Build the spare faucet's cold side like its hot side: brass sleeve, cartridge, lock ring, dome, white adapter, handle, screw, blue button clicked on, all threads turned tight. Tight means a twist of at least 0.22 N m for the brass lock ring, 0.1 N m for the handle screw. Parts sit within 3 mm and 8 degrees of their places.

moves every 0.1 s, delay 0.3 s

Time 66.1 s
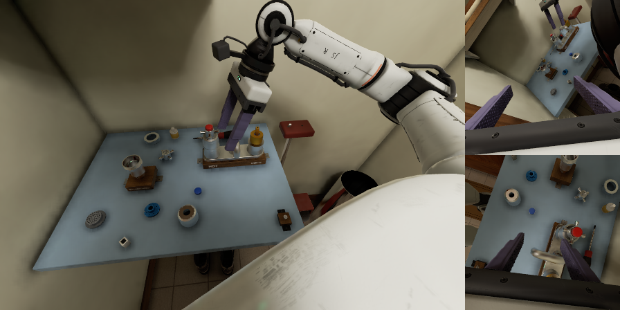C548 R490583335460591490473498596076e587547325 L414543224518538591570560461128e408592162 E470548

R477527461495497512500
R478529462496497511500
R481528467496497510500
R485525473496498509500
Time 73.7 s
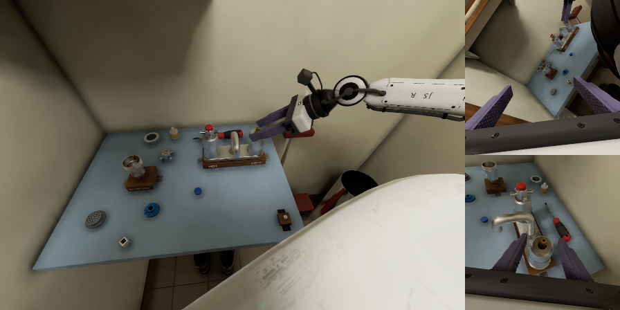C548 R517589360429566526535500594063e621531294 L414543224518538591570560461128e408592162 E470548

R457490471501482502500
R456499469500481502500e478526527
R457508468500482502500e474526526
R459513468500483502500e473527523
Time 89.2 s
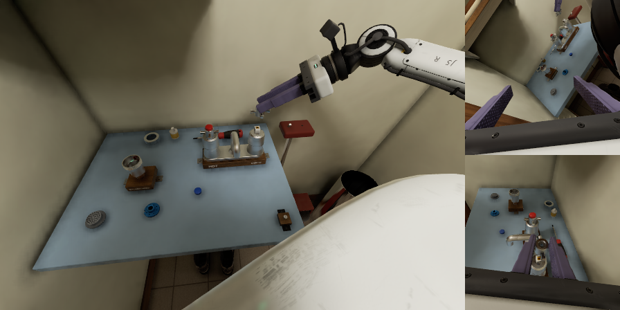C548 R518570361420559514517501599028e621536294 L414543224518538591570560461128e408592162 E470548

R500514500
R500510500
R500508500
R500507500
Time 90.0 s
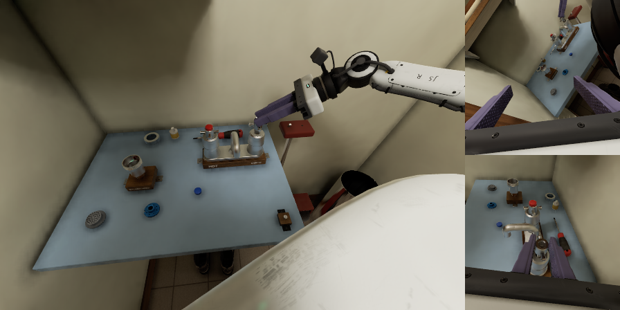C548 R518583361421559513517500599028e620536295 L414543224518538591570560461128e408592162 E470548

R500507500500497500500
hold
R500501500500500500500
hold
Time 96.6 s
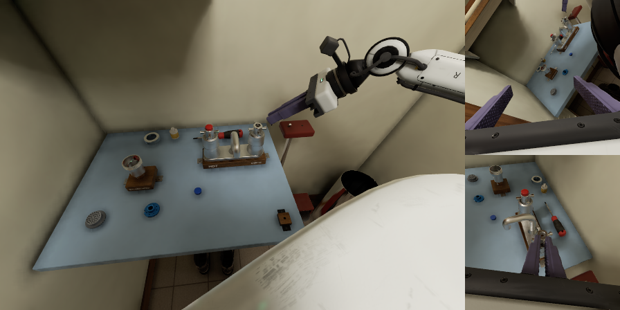C548 R527579357434571527538500593009e625534286 L414543224518538591570560461128e408592162 E470548

R482503508
R489506505
R496509502
R500509500500500501500
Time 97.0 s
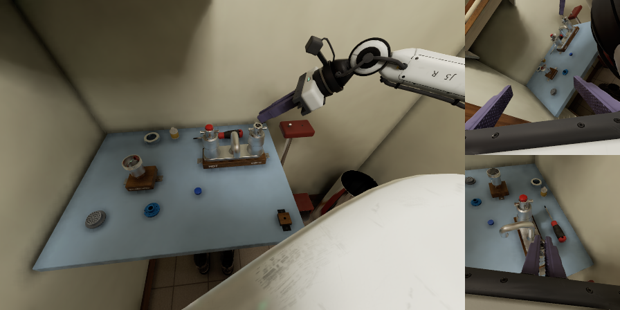C548 R518580361434570527537499593009e621535294 L414543224518538591570560461128e408592162 E470548

R501507500
R500506500
R500506500
hold
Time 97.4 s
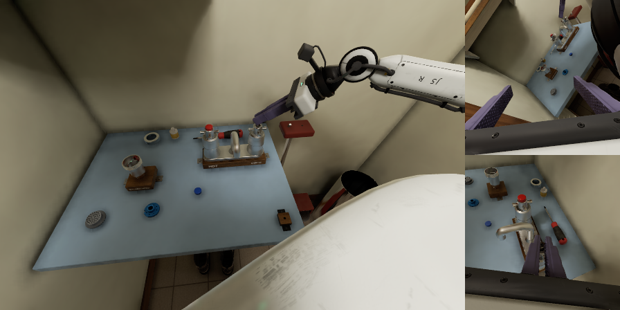C548 R518583361434570527537500593009e621535295 L414543224518538591570560461128e408592162 E470548

hold
hold
R500500500500500500514
hold
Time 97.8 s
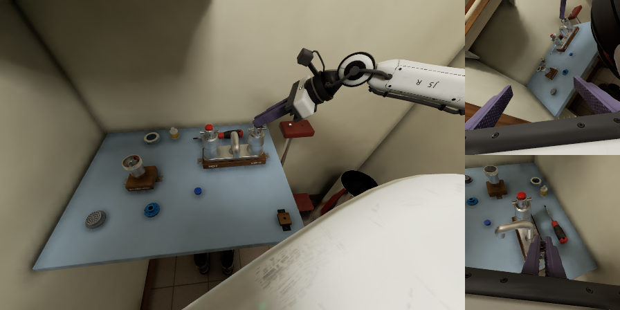C548 R518585361434570527537500593009e621535295 L414543224518538591570560461128e408592162 E470548

hold
hold
hold
hold
R494494506500499500500
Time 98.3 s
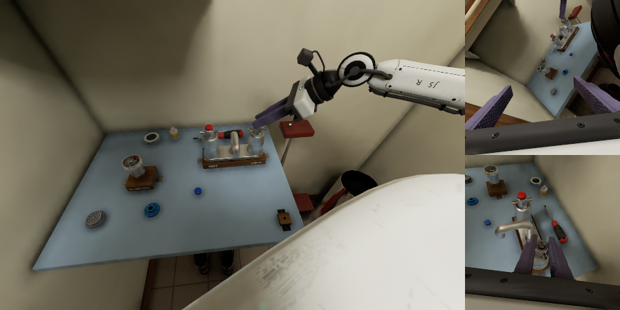C548 R518585361434570527537500593023e621535295 L414543224518538591570560461128e408592162 E470548

R488489513500498500536
R480494523500495500500
R474503532500491500500e472504537
R475515537500488500500e465504540
R480525537500486499500e462508536
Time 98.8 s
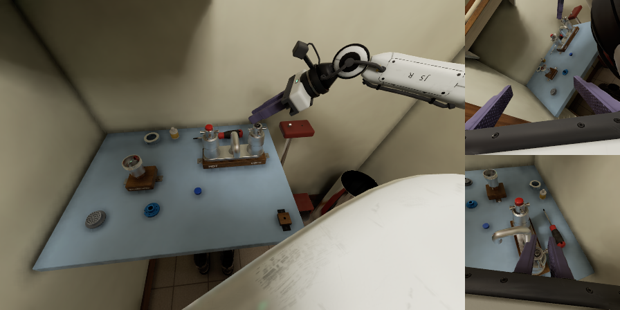C548 R513582367433570524534500594023e616537302 L414543224518538591570560461128e408592162 E470548

R487534532501485499500
R492541526501485499500
R497542518500487499500
R500538512500489499500
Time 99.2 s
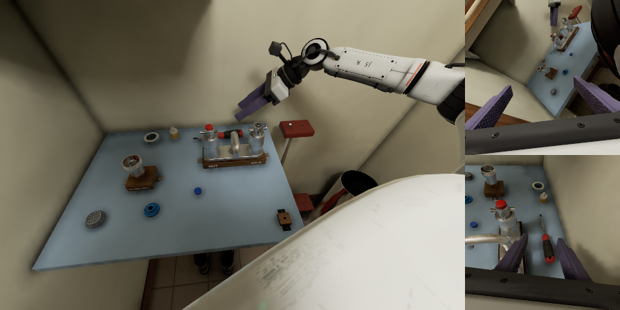C548 R504592382430570509512500599059e599540318 L414542224518538591570560461128e407591162 E470548

R501530507501491499500
R501522503501493499500
R501511501
R500503500
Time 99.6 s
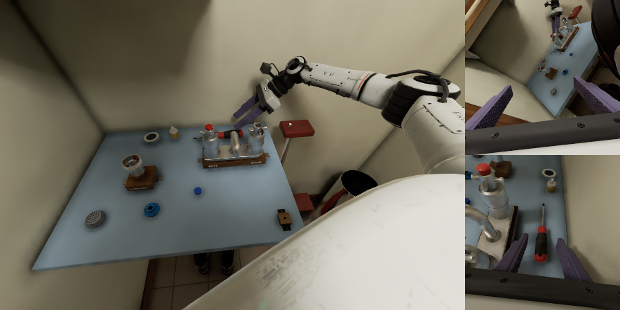C548 R503608388430571495494500600059e585548326 L414542224518538591570560461128e407592162 E470548

hold
R500500501500500499500
hold
R500500500
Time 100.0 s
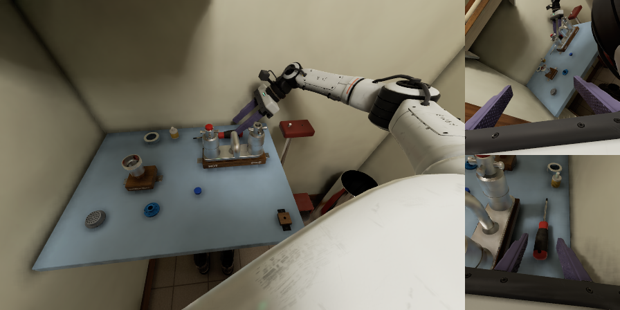C548 R503611388430572494491500600059e583549326 L414542224518538591570560461128e407592162 E470548

R500501500
R497507499
R494514499
R495518499500501500500
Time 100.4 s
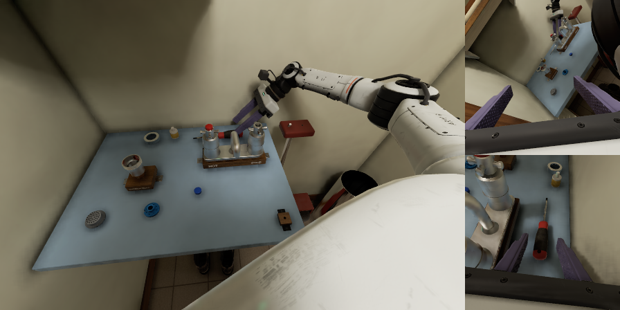C548 R503612388431572494491500600059e583549327 L414542224518538591570560461128e407592162 E470548

R498519500500501500495
R500516500
R500511500
R499505500
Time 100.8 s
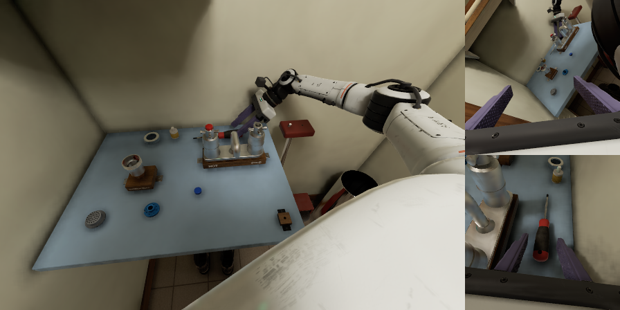C548 R501619388431572494491500600059e581552327 L414542224518538591570560461128e407592162 E470548

R500501500500500500495
hold
R500500500500500500495
hold
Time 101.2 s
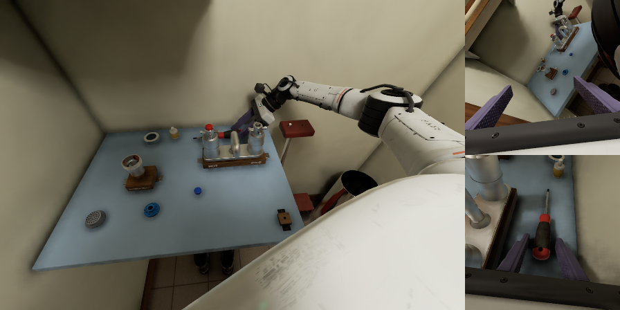C548 R501621388431572494491500600049e580554327 L414542224518538591570560461128e407592162 E470548

R500500500500500500495
hold
R500500500500500500495
hold
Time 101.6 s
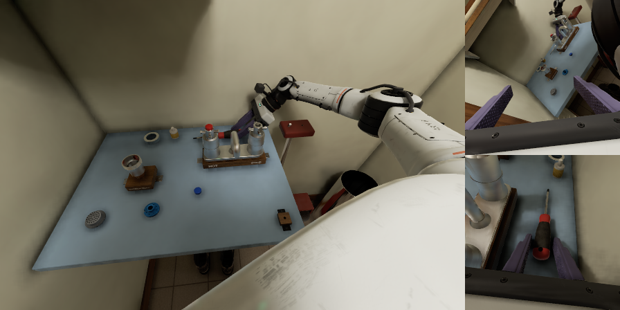C548 R501621388431572494491500600039e580554327 L414542224518538591570560461128e407592162 E470548

R500500500500500500495
hold
R500498500501500500500
R501488500503499499500
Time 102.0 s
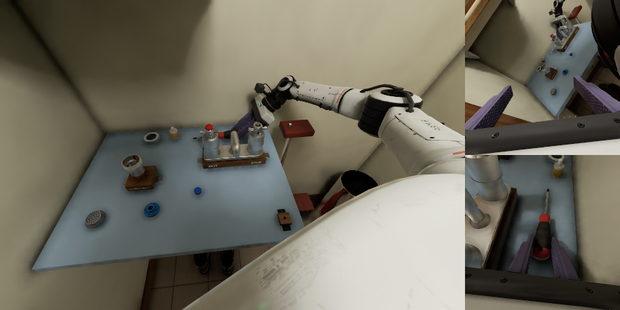C548 R501621388431572494491500600033e580554327 L414542224518538591570560461128e407592162 E470548

R501476499505499499495
R503464497510497497500
R506456495514495496500
R508451493515494496500
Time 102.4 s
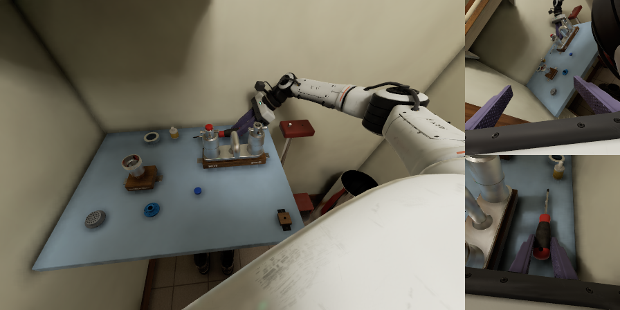C548 R502614388433574498490494599033e583551326 L414542224518538591570560461128e407592162 E470548

R508451490514493495500
R509452489514492494500
R509455489515491494500e517481490
R509457489515491495500
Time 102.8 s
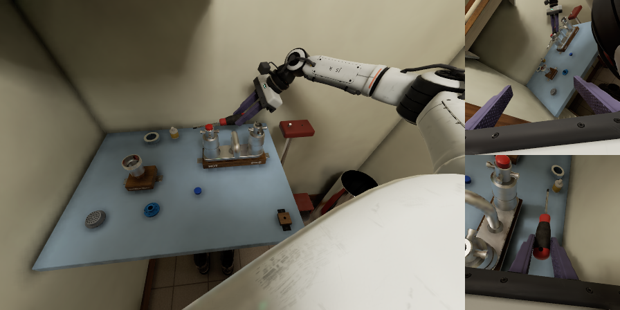C548 R505593384439578509479472594033e595541322 L414542224518538591570560461128e407592162 E470548

R509460489514491494500
R510463490513490494500
R509465490513490494500
R509468490514490493500
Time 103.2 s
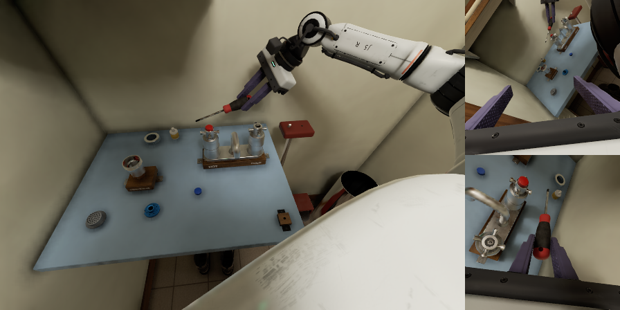C548 R509577380444581519465456583033e601535317 L414543224518538591570560461128e408592162 E470548

R509470490514490493500
R508473491513490494500
R508475492513490493500
R508477492513489493500
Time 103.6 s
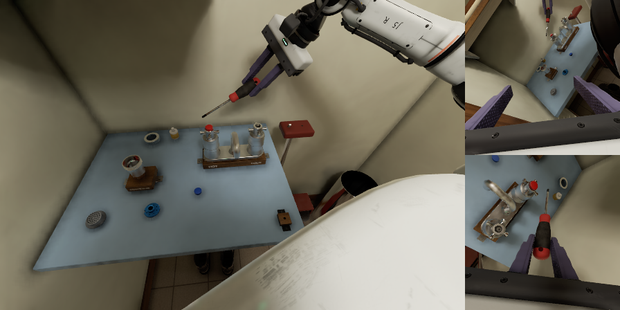C548 R513562375449581528448445566033e605531314 L414543224518538591570560461128e408592162 E470548

R508479491513489493500
R507481491512489493500
R507483492512490493500
R507485493512490493500
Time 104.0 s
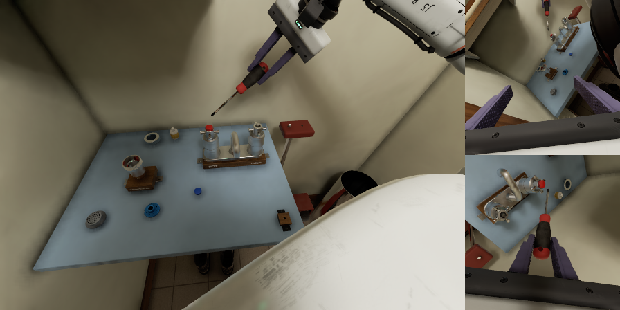C548 R517551371453580538431440541033e607530312 L414543224518538591570560461128e408592162 E470548

R507486492512489492500
R506488493513489492500
R505490493512489493500
R506491493512489493500
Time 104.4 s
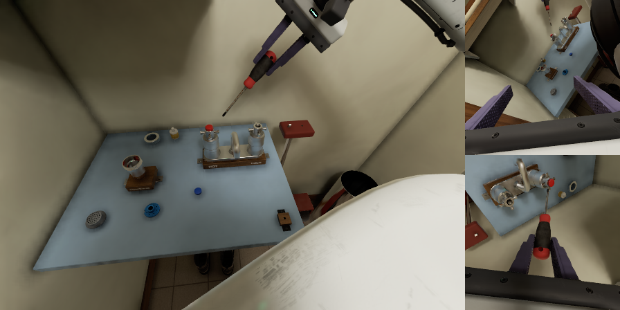C548 R520545368456578544420443520033e609529310 L414543224518538591570560461128e408592162 E470548

R506492493512489492500
R505494493511489492500
R505496493511489492500
R504498494512488491500
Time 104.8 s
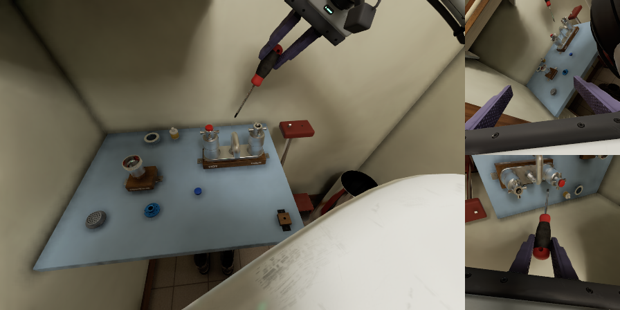C548 R523540364457574552412454493033e612529307 L414543224518538591570560461128e408592162 E470548

R504499494512488491500
R504502494511489491500
R503504495510490492500
R502505497509490492500
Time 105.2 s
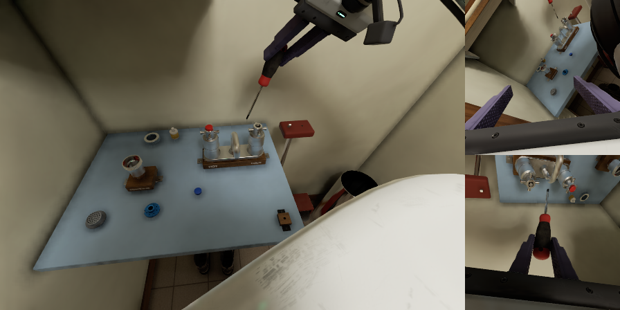C548 R524539362457570557410467472033e615531303 L414543224518538591570560461128e408592162 E470548

R501506498508491493500
R501506499506493495500
R501506499504496496500
R500503499502498498500
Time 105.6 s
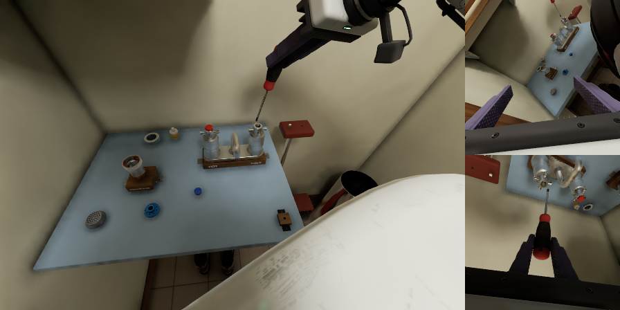C548 R525542360457567561413485453033e618532300 L414543224518538591570560461128e408592162 E470548

hold
hold
R500502501
R499504501
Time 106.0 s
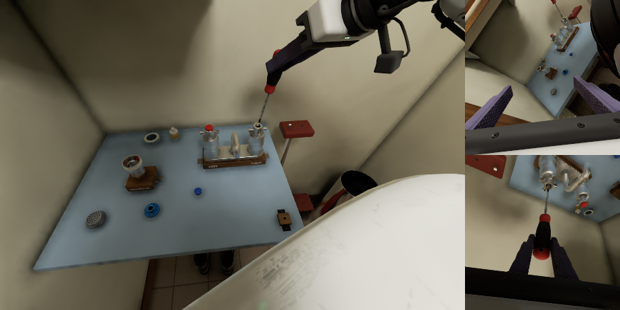C548 R525543360457566561414489451033e619533298 L414543224518538591570560461128e408592162 E470548

R499504501
R499504501
R499504500
R499505500
R499505500
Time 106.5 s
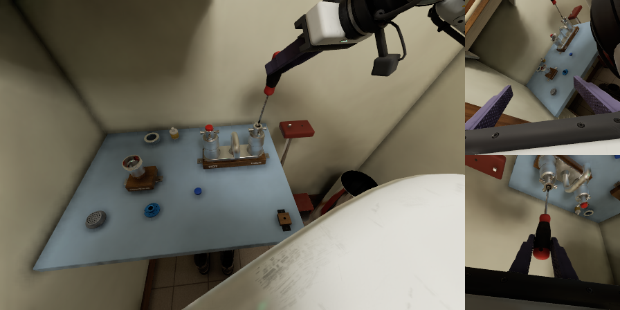C548 R525545361457566561414489451033e619533298 L414543224518538591570560461128e408592162 E470548

R500505500
hold
R499506501
hold
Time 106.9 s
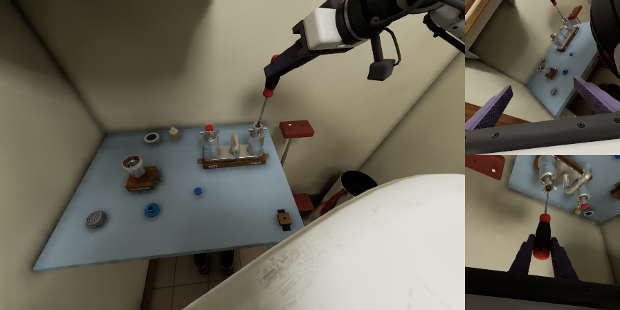C548 R525546361456566561414489451033e619533298 L414543224518538591570560461128e408592162 E470548

hold
R499506500493499496500
R500507500487498492500
R500507500484498490500
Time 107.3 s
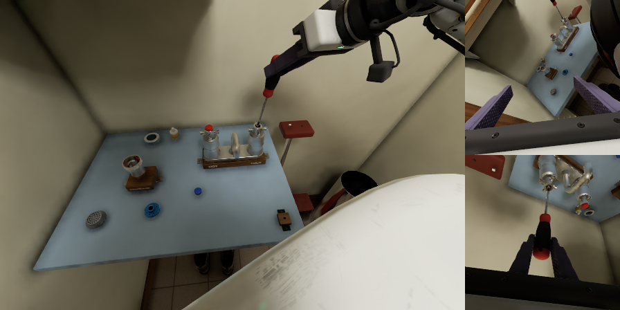C548 R525546361457566561414489451033e619533298 L414543224518538591570560461128e408592162 E470548

R500507499484498490500e477487525
R500506498484498490500e477486523
R501506499484498490500e476488522
R501506499484498490505e476488520
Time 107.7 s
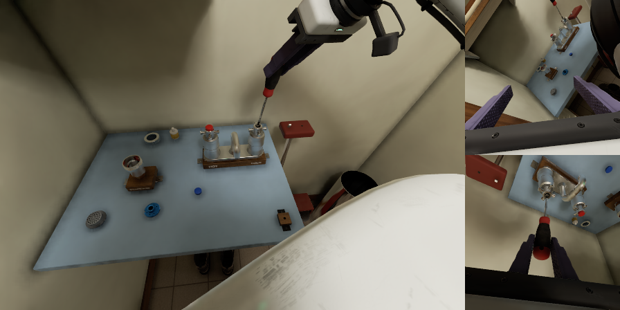C548 R525546361464582544414488451032e611529307 L414543224518538591570560461128e408592162 E470548

R500505499485498490500
R500505499485498490500
R501505499485498490500
R501505499484498490500
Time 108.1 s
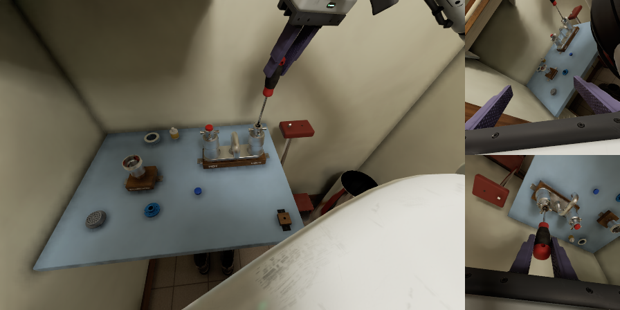C548 R525547361475594523414489451032e601524316 L414543224518538591570560461128e408592162 E470548

R501505498485498490500e474488512
R500505499491499493500
hold
R501505500500500500500
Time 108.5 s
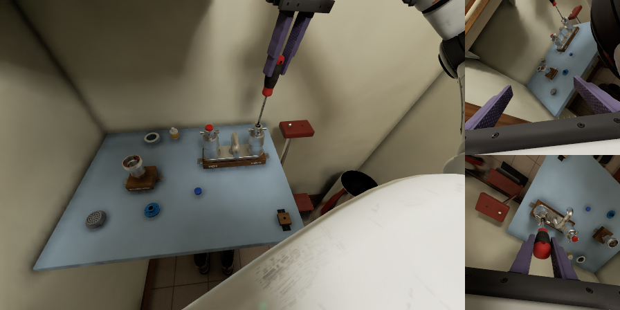C548 R525547360485599504414489451032e590519323 L414543224518538591570560461128e408592162 E470548

R501505500501500501505
Re505499497
hold
hold
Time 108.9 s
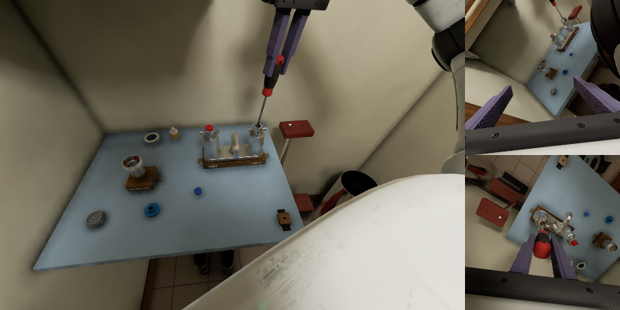C548 R525547360486599502414489451031e589518323 L414543224518538591570560461128e408592162 E470548

hold
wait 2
R499505501497521500500
R500505501494543500500
R500505501493550501500
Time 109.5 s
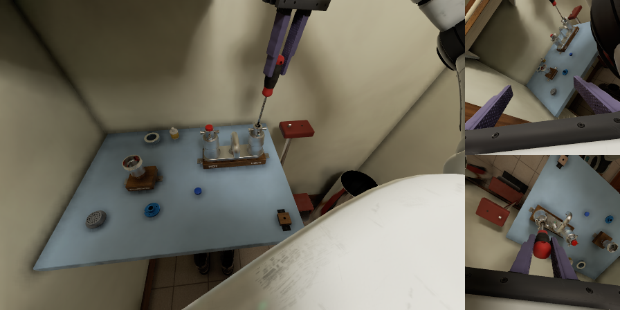C548 R525547360486599503412489455031e590517322 L414543224518538591570560461128e408592162 E470548

R500505501493551501500
R499505501493551501500e502497498
R499505501493551501500e503496497
R499505501493552501500
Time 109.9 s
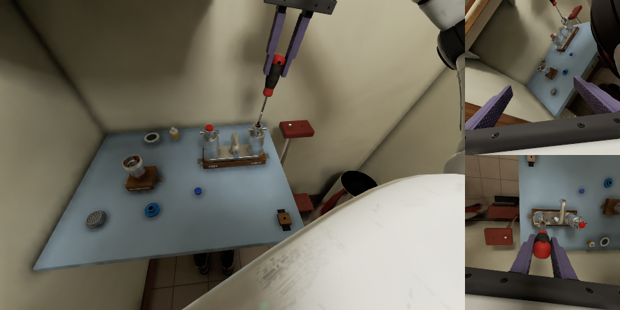C548 R525547360486599503405486529031e589517322 L414543224518538591570560461128e408592162 E470548

R500505501493552501500
R500505501493551501500
R500505501493551501500
R499505501494551501500e503499498
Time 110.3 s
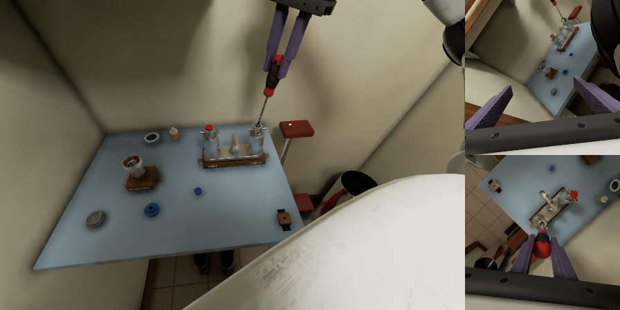C548 R525547360487599502454492588031e590515322 L414543224518538591570560461128e408592162 E470548

R499505501494551501500e503496497
R500505501493551501500
R500505502493551501500
R500505501494552501500
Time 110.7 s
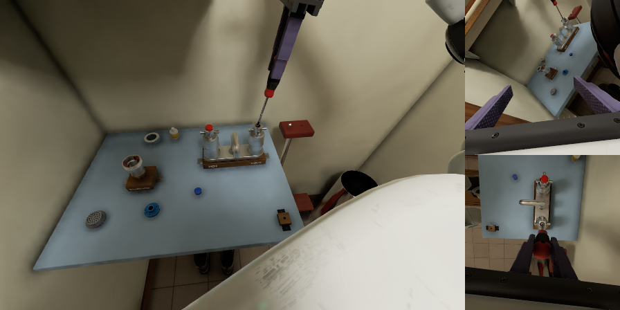C548 R525547360487599502529502596031e590514321 L414543224518538591570560461128e408592162 E470548

R500505501494552501500
R500505502494551501500e502497498
R500505502493551501500e501495498
R500505501493551501500
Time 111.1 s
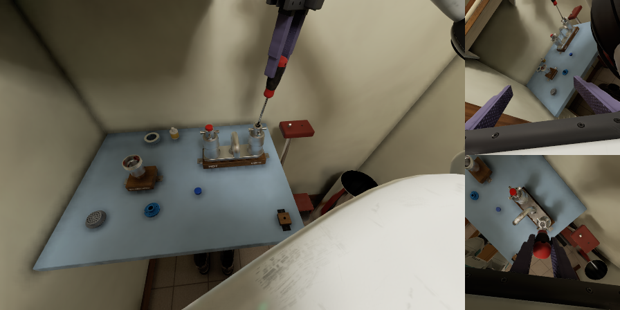C548 R525547360486599502583510555031e591513321 L414543224518538591570560461128e408592162 E470548

R499505501494551500500
R499504501493551500500
R500504501493551501500
R500504501493551501500
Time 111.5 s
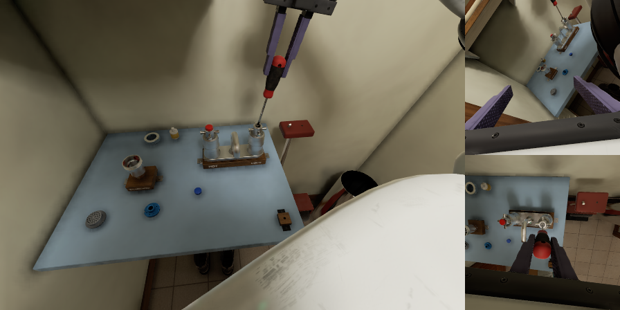C548 R525547360486599502597514480031e591512320 L414543224518538591570560461128e408592162 E470548

R500504501493552501500e502495497
R500504501493552501500
R500504501493551501500
R500504501493551501500
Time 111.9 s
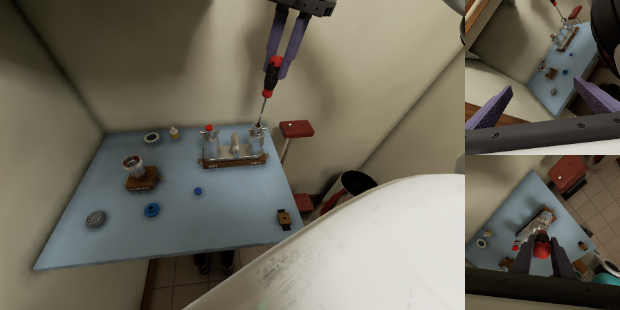C548 R525547360486599502545508411031e591510319 L414543224518538591570560461128e408592162 E470548

R500504500494547500500
R499503500496529500500
R500504501499511500500
hold
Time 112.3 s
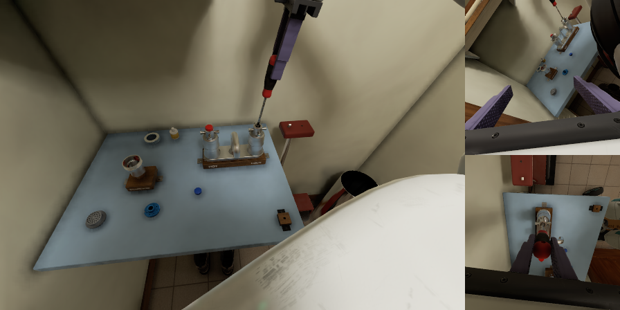C548 R525547360486599502482500402031e592509318 L414543224518538591570560461128e408592162 E470548

R500504501500500500500
hold
R500503501500499499500
R500499501501494499500
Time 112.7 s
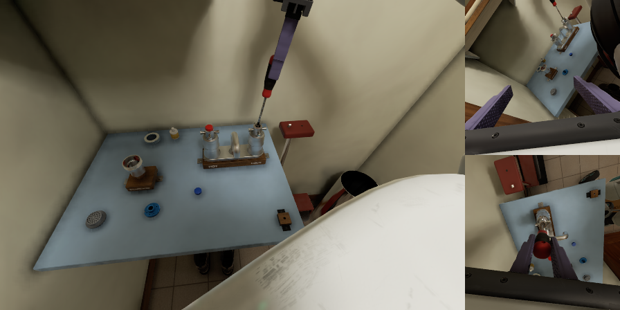C548 R525547360486599503473499404031e592509318 L414543224518538591570560461128e408592162 E470548

R501496500502485499500
R501495500505469499500e500498499
R500497500507454499500
R500499500507448499500
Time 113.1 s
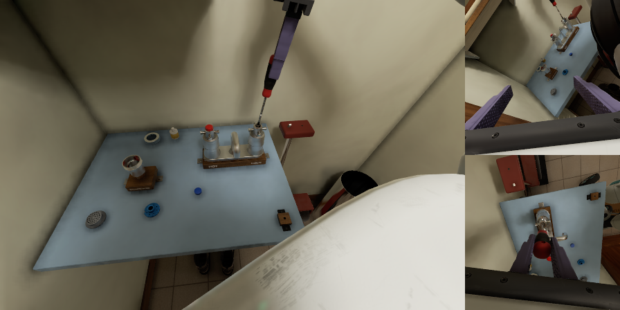C548 R525547360487599502484500401031e591509318 L414543224518538591570560461128e408592162 E470548

R500500500507447499500
R500500500507446499500
R500500500507446499500e500501500
R500500500508447499500
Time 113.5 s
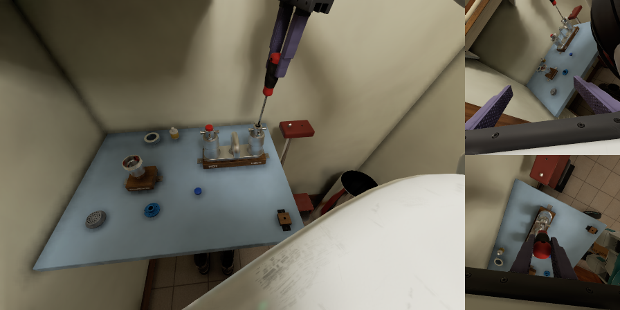C548 R525546360486599502564511424031e591510319 L414543224518538591570560461128e408592162 E470548

R500499500508447499500
R500500500507446499500
R500500500507446499500
R500500500508446499500
